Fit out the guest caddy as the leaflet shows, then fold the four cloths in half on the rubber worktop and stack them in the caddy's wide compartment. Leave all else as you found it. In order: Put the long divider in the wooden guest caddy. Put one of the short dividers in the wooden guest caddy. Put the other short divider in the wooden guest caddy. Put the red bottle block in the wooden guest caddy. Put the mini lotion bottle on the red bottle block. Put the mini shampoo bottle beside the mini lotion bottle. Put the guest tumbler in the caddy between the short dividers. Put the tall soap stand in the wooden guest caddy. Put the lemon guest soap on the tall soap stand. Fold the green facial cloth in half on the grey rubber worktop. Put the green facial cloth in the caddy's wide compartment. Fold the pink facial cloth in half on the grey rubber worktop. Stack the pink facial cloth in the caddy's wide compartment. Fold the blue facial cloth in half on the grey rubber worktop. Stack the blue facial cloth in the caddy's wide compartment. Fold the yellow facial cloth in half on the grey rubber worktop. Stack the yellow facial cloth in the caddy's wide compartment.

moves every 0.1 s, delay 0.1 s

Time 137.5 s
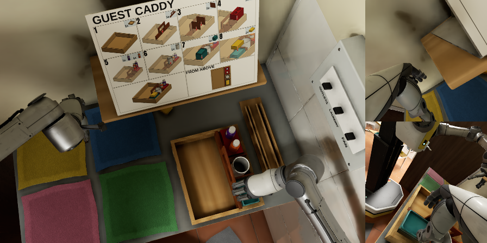C570 R554774289494600501402495480065t512510634i524591636m506592635r488592631e613736220 L425747339500600500532500405104t509510633i525388635m506387635r489387631e373671255

R465488510494510497500t500498500i500502500m500501500r500501500
R467494513498511502500
R469498516501512506500i500501500e498490514
R468501520503512508500t500498500i500501500m500502500r500502500e497490514
R467501524504512508500t500499500e496490517
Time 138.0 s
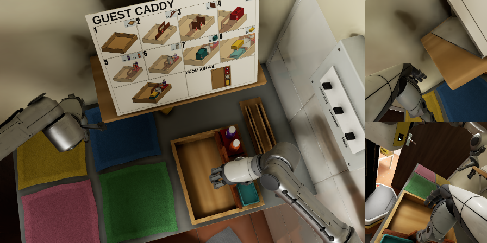C570 R536770297494600495400494501068t512509634i525593636m506592635r488593631e611726231 L425747339500600500532500405104t509510633i525388635m506387635r489387631e373671255

R467501527504512508500t500498500i500502500m500503500r500502500e495486518
R469502528504513508500m500501500
R471503529504513508500t500497500i500503500m500502500r500502500
R473502529504512508500t500499500i500501500m500501500
R477503527504510506500t500498500i500502500m500502500r500503500
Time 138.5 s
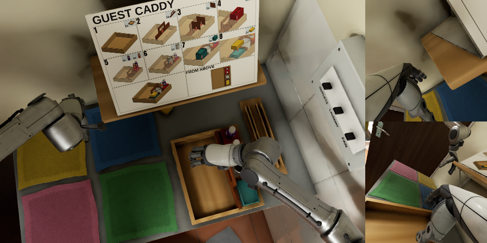C570 R518771313480598503405480522073t511506634i525596636m506595635r488596631e607714243 L425747340500600500532500405104t509510633i525388635m506387635r489387631e373672255

R481503526503509504500t500500501i500500499m500501500r501500500e490490523
R482505528503509503500t500498500i500502500m500502500r500502500e495519522
R480509530503509504500t500499500i500501500m500501500r500499500e495536524
R479512531503509504500t500497500i500503500m500503500r500503500e492544526
R478514532502509503500t500499500i500501500m500501500r500501500e489547526 Le502501502
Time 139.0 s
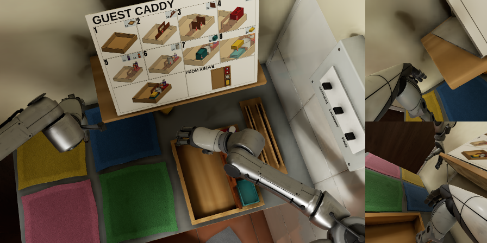C570 R509774328475596510411473536076t511505634i525598635m506597635r489598631e604718253 L425747339500600500532500405104t509510633i525388635m506387635r489387631e373671255

R478515532503509503500t500498500i500502500m500502500r500503500
R479516532503508503500i500501500r500501500
R480515532502508502500t500498500i500502500m500502500r500502500
R480515532501508500500i500501500
R480516533500506497500
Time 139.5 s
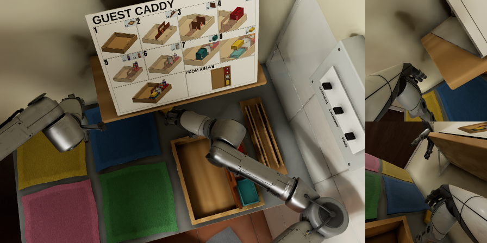C570 R497783348472595516420468550082t511502634i525600635m506600635r489600632e593745268 L425747339500600500532500405104t509510633i525388635m506387635r489387631e373671255

R480517534498505494500
R480517534496505493500
R481517533496504493500
R481516530496503492500
R481515527495502490500
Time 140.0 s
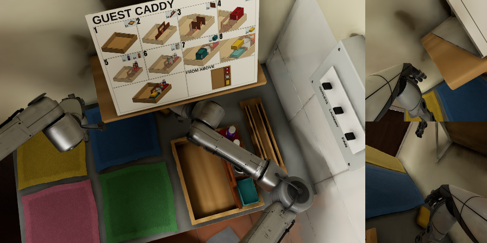C570 R489792365482598511422479559083t511501634i525600635m506601635r489601631e579753282 L425747340500600500532500405104t509510633i525388635m506387635r489387631e373671255

R483511521495501490500
R486507515496500492500
R491504508497500495500
R496501501499500497500
hold
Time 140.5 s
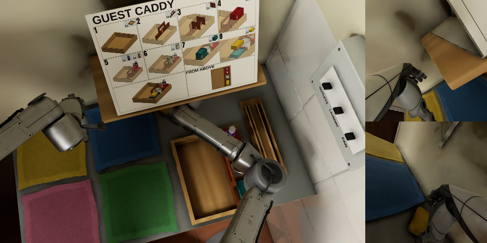C570 R482798376497600501421497561083t511501634i525600635m506601635r489601631e562753295 L424747340500600500532500405104t509510633i525388635m506387635r489387631e373671255

hold
hold
R499501499
R499503500
R499506500499500499500
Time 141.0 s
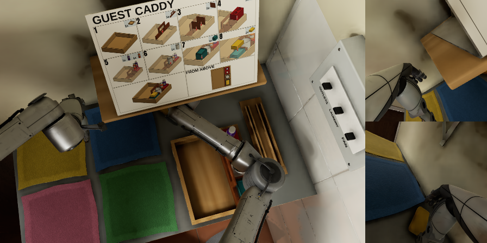C570 R482798376498600502421497561083t511501634i525600635m506601635r489601631e562753295 L425747339500600500532500405104t509510633i525388635m506387635r489387631e373671255

R499508499
R499508498499500499500
R499508499
R499506499500500499500
R500504499500500499500
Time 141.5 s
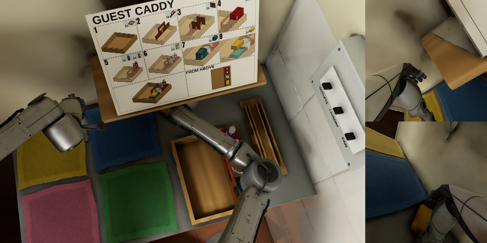C570 R482803376499600500421499561083t511501634i525600635m506601635r489601631e560755295 L425747340500600500532500405104t509510633i525388635m506387635r489387631e373671255

R500501499
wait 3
Rt500501500i500498500m500498500r500499500
Rt501505500i500495500m500495500r500495500
Rt501508500i500491500m500492500r500492500
Rt502511500i500495500m500490500r500490500
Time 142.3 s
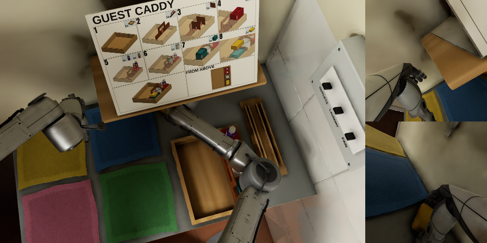C570 R482804376500600500421500561077t511504634i525597635m506597635r489598631e560756295 L425747340500600500532500405104t509510633i525388635m506387635r489387631e373671255

Rt501504500i500495500m500495500r500495500
Rt499500500i500499500m500500499r500495500
Rt500504500i500497500m500499500r500496500
Rt500510500i500496500m500498500
Rt500512500i500494500m500497500r500498500
Rt500511500
Rt500512500i499493500m500496500
Rt500512500
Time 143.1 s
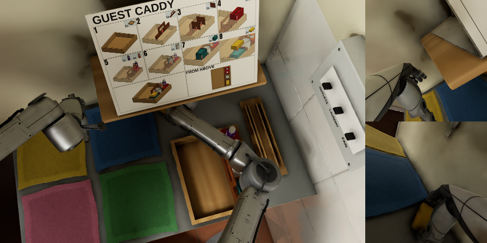C570 R482804376500600500421500561066t512509634i525591636m506591635r488590632e560755295 L425747339500600500532500405104t509510633i525388635m506387635r489387631e373671255

Rt500512500
Rt500512499m500496499
Rt500512499
R499498498t500512499
R500491497502500502500t500512500
R502483495504500504500t500512500
R505480489506501507500t500512500
R506479482507501510500t500512499
R509482474507501510500t500512499
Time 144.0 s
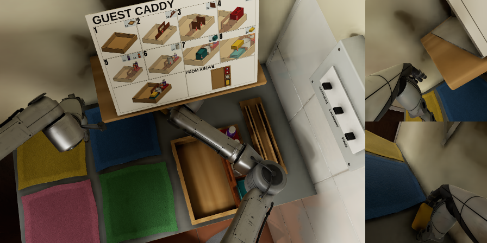C570 R482799374494600506422492562066t512509634i525591636m506591635r488590632e566755292 L425747340500600500532500405104t509510633i525388635m506387635r489387631e373671255

R511485468507502509500t500512499
R508486467505503506500t500512500
R504485468502503503500t500512500
R500485468501503502500t500512500m500497500
R498485469500503501500t500512499
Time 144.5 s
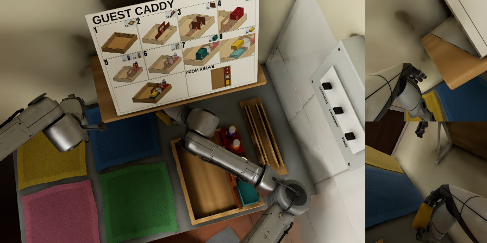C570 R486789358481597518427474563066t512509634i525591636m506591635r488590632e583757276 L425747339500600500532500405104t509510633i525388635m506387635r489387631e373671255

R498484470498504499500t500512499
R497482471497504497500t500512499
R495480472495504495500t500512499
R494478474492505493500t500512499
R494478475491505492500t499512499m500496499
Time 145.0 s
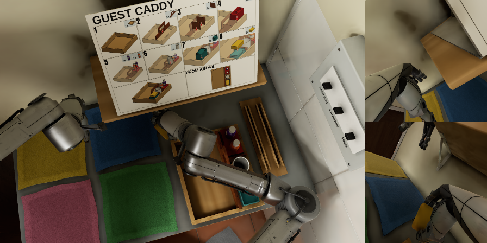C570 R485781343485598515431479569065t512509634i525591636m507592635r488590632e586754275 L425747339500600500532500405104t509510633i525388635m506387635r489387631e373671255

R494479477491505491500t499512499m500495499r500498500
R496483482492504492500t499511499
R497487487494502494500t499511500i500493500
R498492493496501497500t499512500r500498500
Rt499512500
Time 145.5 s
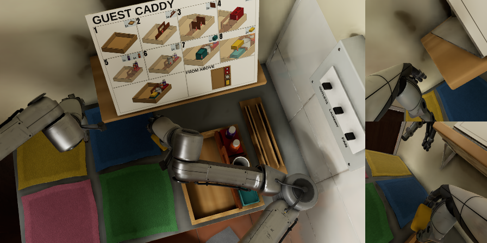C570 R483771332500600501436499577065t512509634i525591636m507592635r489587632e581744283 L425747340500600500532500405104t509510633i525388635m506387635r489387631e374671255

Rt499512500
Rt499512499r500498500
Rt499512499
Rt499512499r500499500 L500500498500499499500
Rt499512499r500501500 L502502496500497496500
Rt499512499 L505505493499494491500e497503501
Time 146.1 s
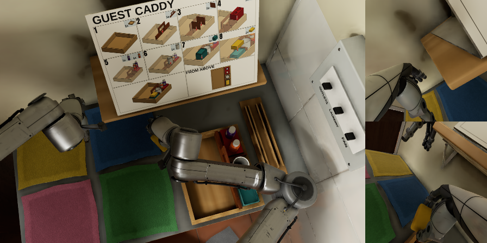C570 R483771332500600500436500577065t512509634i525591636m507592635r489584632e581744284 L425747339501600500533499406104t509510633i525388635m506387635r489387631e373671255

Rt499512499 L508508489499490487500e497502500
Rt499512500 L510510486498486483500e496502499
Rt499512500 L513512484497482479500e495502499
Rt499512500 L514513483495478476500e494502499
Rt499512499 L514513481493474473500e493502498
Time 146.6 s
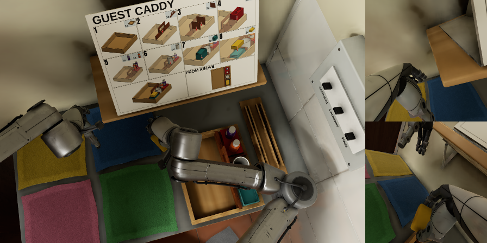C570 R483771332500600500436500577065t512509634i525590636m507592635r489585632e581744284 L432753333532595500554482418104t509510633i525388635m506387635r489387631e371671254

Rt499512499 L513512480492470471500e491502497
Rt499512499 L511511480490465469500e490502496
Rt499512499 L508511480487461468500e490502496
Rt499512499 L504510481485457469500e489503496
Rt499512499 L501509482483455470500e488503496
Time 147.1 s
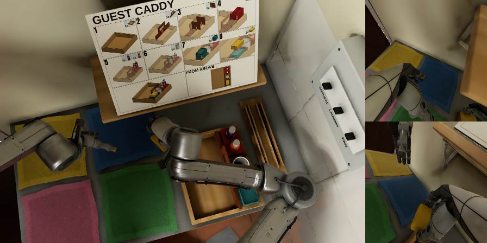C570 R483771332500600500436500577065t512509634i525591636m507592635r489585632e581744284 L440758325571569517569438462104t509510633i525388635m506387635r489387631e367670251

Rt499512499 L497510482481453470500e488503495
Rt499512500 L492511483479451471500e488503495
Rt499512500 L488512484478451473500
Rt499512500 L486512484479452476500
Rt499512499 L485513484479453478500
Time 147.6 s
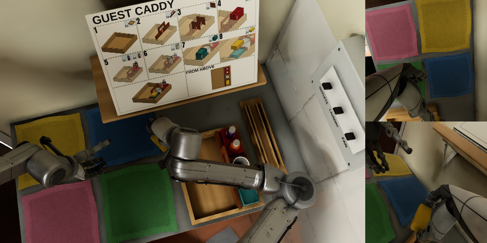C570 R483771332500600500436500577065t512509634i525590636m507592635r489585632e581744283 L437763318563544564522411540104t509510633i525388635m506387635r489387631e361669248

Rt499512499 L484512485479455480500
Rt499512499 L484511485481459482500
Rt499512499 L485511485483464484500
Rt499512499 L487510487486469487500
Rt499512499 L488508489488474490500
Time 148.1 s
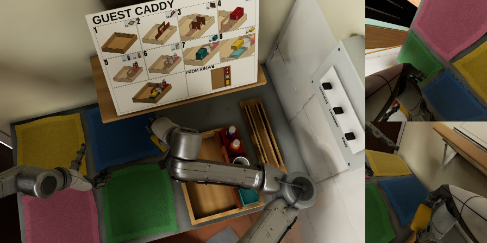C570 R483771332500600500436500577065t512509634i525591636m507592635r489585632e581744283 L427771311519557580448437557104t509510633i525388635m506387635r489387631e357669244

Rt499512499 L492506491491480492500
Rt499512500 L494504493494486494500
Rt499512500 L496501495497493497500
Rt499512500 L498500497499498499500
Rt499512499
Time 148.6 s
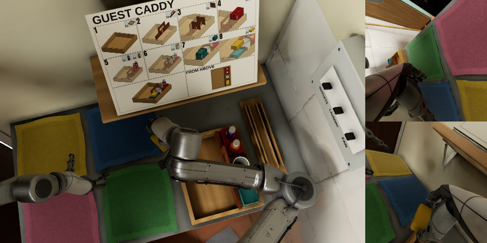C570 R483771332500600500436500577065t512509634i525590636m507592635r489585632e581744283 L422775307500568573423454544104t509510633i525388635m506387635r489387631e355669243

Rt499512499 L500499499
Rt499512499
Rt499512499
Rt499512499
Rt499512499 L499499498
Rt499512500 L499498497
Rt499512500
Rt499512500
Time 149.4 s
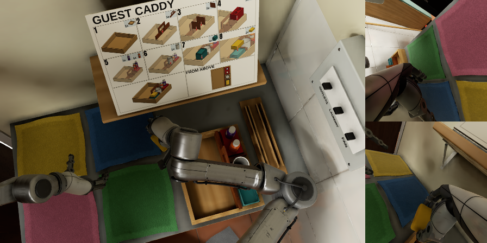C570 R483771332500600500436500577065t512509634i525590636m507592635r489585632e581744283 L422774307501568573423454543104t509510633i525388635m506387635r489387631e354669243

Rt499512499m499496500
Rt499512499
Rt499512499 B498500495
Rt499511499 B493500483
Rt499511499m500495499r500499500 B486500468
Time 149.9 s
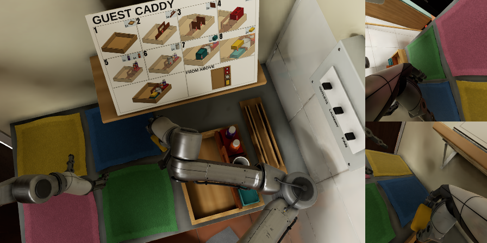C570 R484771332500600500436500577065t512510634i525591636m506592636r489585632e581744283 L423775307501568573423454544104t509510633i525388635m506387635r489387631e355669243

Rt499511499 B479500454
Rt498512499 B475501443
Rt498512499r500501500 B472501435
Rt498512500 B470501431
Rt498512500 B470501432
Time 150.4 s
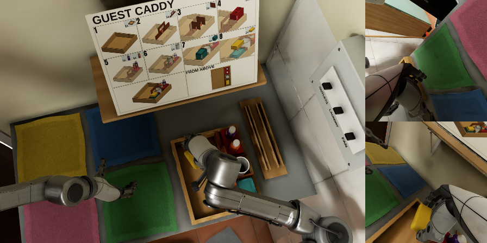C570 R520771311500600500454500589065t512509634i525591636m506592635r489585632e607744238 L455774300516568571434454559104t509510633i525388635m506387635r489387631e377669253

Rt498512499i500494499r500499500 B472501437
Rt498512499 B476501445
Rt498512499 B481501457
Rt498512499i500494500r500501500 B488500472
R498499501t498512499 B495500488
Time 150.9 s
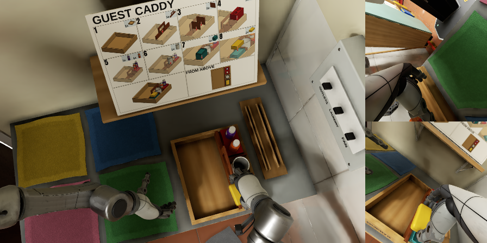C570 R548771286500600500472500596065t512509634i525590635m506592635r489585632e618744203 L482774287530568567447454571104t509510633i525388635m506387635r489387631e394669256

Rt498512499
Rt498512499r500500499
Rt498512499r500499500
Rt498512500
Rt498511500
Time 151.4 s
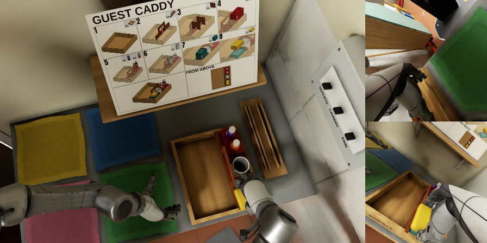C570 R551771284500600500474500597065t512510634i525591635m506592635r489585631e619744199 L485775287531568566448454572104t509510633i525388635m506387635r489387631e396669257

Rt498511500
Rt498512499r500501500 L499500500
Rt498512499
Rt498512499
Rt498512499
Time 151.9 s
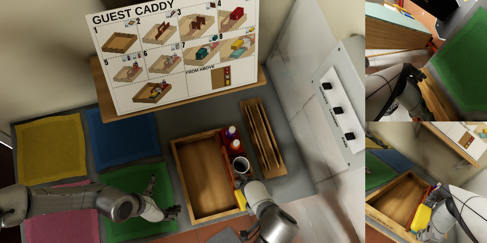C570 R551771284500600500474500597065t512510634i525591635m506592635r489586632e619744199 L485775287531568566448454572104t509510633i525388635m506387635r489387631e396669257

R503499502500501500500t498512499r500499500
R508500506500502499500t498512499
R511502510501503498500t498512499
R512504511501504498500t498512499
R508506509t498512499r500501500
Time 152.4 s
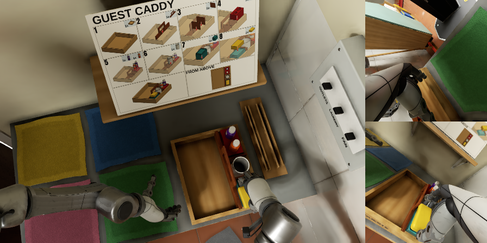C570 R554772286501600500477500597065t512510634i525591635m506592635r489585632e619744199 L485774286531568566448454572104t509510633i525388635m506387635r489387631e396669257

R503509507501502499500t498512499
R500513505501502499500t498512499
R498517504t498512499
R498516502t498512499r500499500
R499513501t498512499
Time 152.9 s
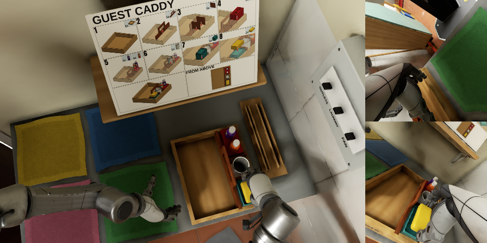C570 R557779291503600501481500598065t512510634i525591635m506592635r489586632e617748200 L485774286531568566448454572104t509510633i525388635m506387635r489387631e396669257

R499507500t498512500
Rt498512500
Rt498512499r500501500
Rt498512499
Rt498512499
R499500499t498512499
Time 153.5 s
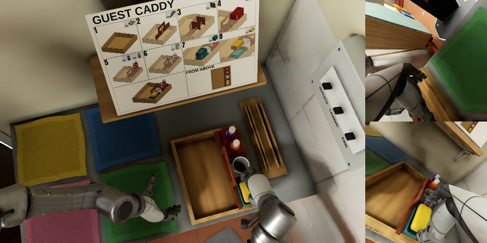C570 R557783291503600501481500598065t512510634i525591635m506592635r489586632e617751199 L485774286531568566448454572104t509510633i525388635m506387635r489387631e396669257

R499502499t498512499r500499500
R499504499t498512499
R499504499t498512499
R499504499t498512499
R499503499t498512499r500501500
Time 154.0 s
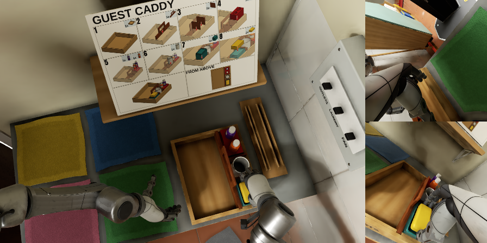C570 R557785291503600501481500598065t512510634i525591635m506592635r489585632e617752199 L485775286531568566448454572104t509510633i525388635m506387635r489387631e396669257

R499502499t498512499
Rt498512499
Rt498512499
Rt498512500r500499500
Rt498509500i500495500m500496500
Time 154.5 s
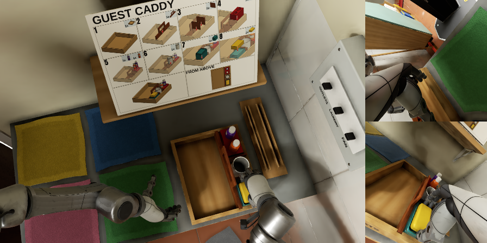C570 R557786291503600501481499598065t512510634i525591635m506592635r489586632e617753199 L485774286531568566448454572104t509510633i525388635m506387635r489387631e396669257

Rt499504500i500498500m500499500r500499500
Rt500499500i500501500m500501500r500501500
Rm500501500r500502500
R499498499t500499500i500501500m500501500r500503500
Rt500499500i500502500m500502500r500503500
Rt500498500i500503500m500503500r500503500
hold
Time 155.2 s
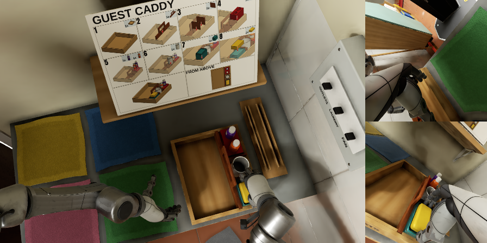C570 R557786291503600501481500598070t511507634i525593635m507594635r489588632e617752199 L485775286531568566448454572104t509510633i525388635m506387635r489387631e396669257

hold
Rt500498500i500502500m500502500r500502500
hold
Ri500501500
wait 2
R499497499 L499498499
R499491499e499493503 L499492499e500495501
R499483499i500501500m500499500r500503500e499485503 L499483499e500487501
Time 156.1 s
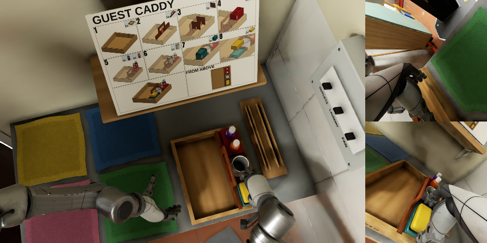C570 R557785291503600501481500598076t511505634i525596635m507597635r488591632e617751199 L485774286531568566448454572104t509510633i525388635m506387635r489387631e396668256

R499477499r500507500e499480503 L499476499e500481500
R499475499r500506500e499479503 L498476499e500480500
R499477499e499480503 L498478499e500481501
R499479499t500501500e499481502 L499479499e500482502
R499479499e499481502 L499479499e500482502
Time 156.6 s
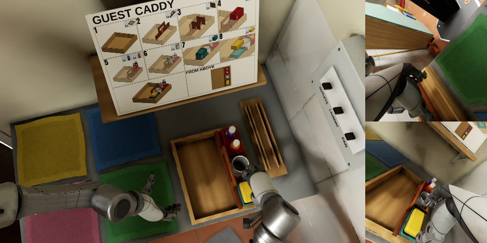C570 R557774291503600501481500598076t511505634i525597635m507597635r488597632e617742199 L485763286531568566448454572104t509510633i525388635m506387635r489387631e396658256

R499479499e499481502 L499479499e500482502
R499482499e498483502 L499483499e501485504
R499490499e498489501 L499490499e501491505
hold
hold
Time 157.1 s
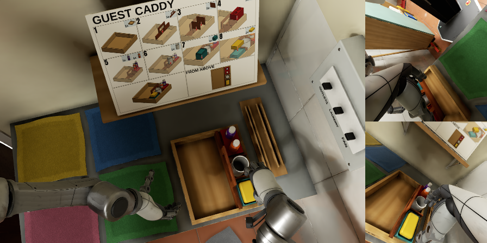C570 R557765291503600501481500598075t511505634i525597635m507597635r488597632e617732199 L485754286531568566448454572104t509510633i525388635m506387635r489387631e396648257

hold
hold
hold
hold
L500498501499498499500
L501496505498496497500
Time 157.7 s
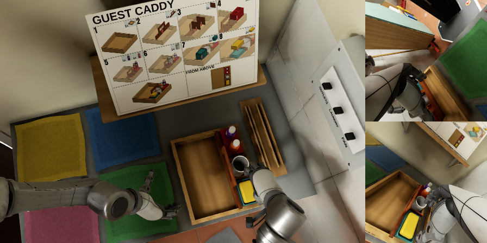C570 R557765291503600501481500598075t511505634i525597635m507597635r488597632e617732199 L485754286531568566448454572104t509510633i525388635m506387635r489387631e396648257

L502495508498494495500
L502494513497491493500
R498498499 L501492517496489491500
L498492521495486491500
L493493526495484491500
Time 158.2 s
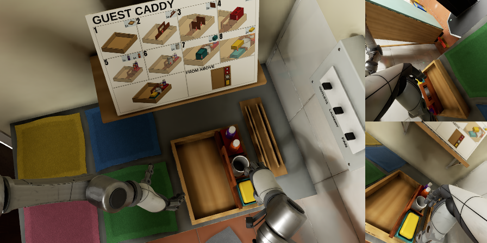C570 R557765291503600501481500598075t511505634i525597635m507597635r488597632e617732199 L486751294528569566432466565104t509510633i525388635m506387635r489387631e390654259

L488496529494482491500
L481500531492480491500
L474504531491479492500e475521501
L467509529490478494500e473522500
L461515525488478496500e471523498
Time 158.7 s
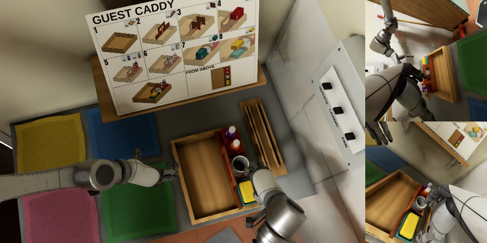C570 R557765291503600501481500598075t511505634i525597635m507597635r488597632e617732199 L476752311515576563408487538104t509510633i525388635m506387635r489387631e378664259

L457521519486478497500e487510498
L457524510484480498500e494496495
L457525502483482499500e495494495
R500499498 L458527494483484498500e496495496
L463526487483486498500e465529491
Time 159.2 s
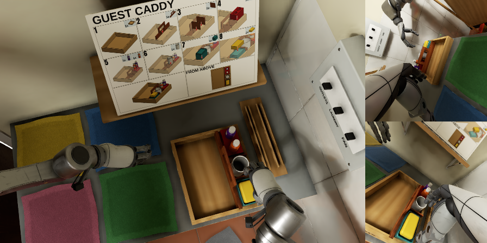C570 R557765291503600501481500598075t511505634i525597635m507597635r488597632e617732199 L453765317499591540400497504104t509510633i525388635m506387635r489387631e372665257

L463527481482487499500e448555487
L460534463476490499500
L464532453474494497500
L478518464482496496500
L490509478488496497500
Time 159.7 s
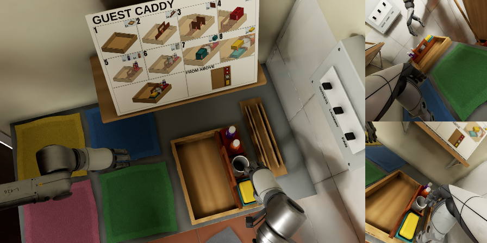C570 R557765292503600501481500598075t511505634i525597635m507597635r488597632e617732199 L438776309499599514401501485104t509510633i525388635m506387635r489387631e356681252

L496505485491497498500
L497503490494498499500e499503500
L498501494
hold
hold
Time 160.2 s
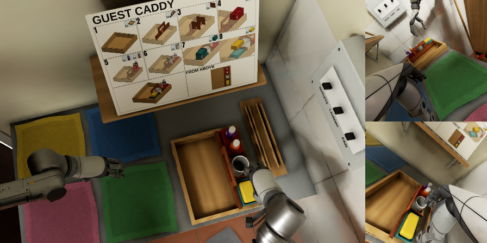C570 R557765291503600501481500598075t511505634i525597635m507597635r488597632e617732199 L435779301502600500402502480104t509510633i525388635m506387635r489387631e352683249

hold
hold
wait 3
L501499499
hold
hold
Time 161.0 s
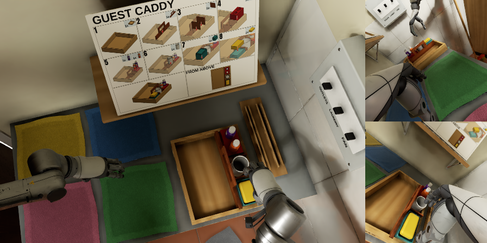C570 R557765291503600501481500598075t511505634i525597635m507597635r488597632e617732199 L435779301502600500402502480104t509510633i525388635m506387635r489387631e353683250

hold
R494499497500497500500i499499500 L499500498t500498501i500503501m500503500r500503500
R487499495500493501500t500501500i499498500m500498500r500499500 Lt500494501m500502500r500506500
R479499492499488501500t500503500m500499500r500498500 L500501499t500499500i500501500m500501500r500501500
R474499490499485501500t500509500i500495500m500497500r500497500 L500501499t500498500i500503500m500503500r500502500
R472499490500484501500t500502500i500498500m500498500 L500502499t501496500i500505500m500507500r500504500
